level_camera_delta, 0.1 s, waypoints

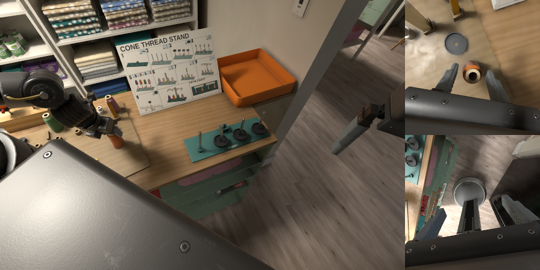R 272 256 132, 0 100 0, 87 0 -49, 110. L -344 573 423, 5 94 34, 99 0 -15, 54. Base. Head 29 54. Camera 1525, 0 81 58, 100 0 0

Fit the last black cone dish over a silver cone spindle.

R501501500 L501500500500499500500 B500500500 E497500
